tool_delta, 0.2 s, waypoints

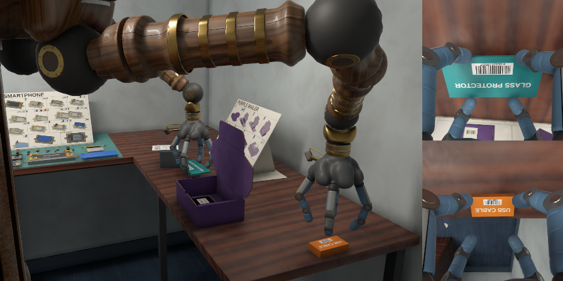R 316 451 917, 0 100 0, 93 0 -37, 90, tips 0 -54 179, 54 0 179, 0 55 179, -55 0 179. L -68 480 1477, 0 100 0, -94 0 33, 101, tips 0 61 178, 59 4 178, -4 -60 178, -59 -4 178. Base. Camera 538, 0 25 97, 100 -1 0

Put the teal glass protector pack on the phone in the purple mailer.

R499500500500500500501t500500499i500500500m500500500r500500500 L536517479500500501485t500495499i491496498m504509498r508504498 B500500500
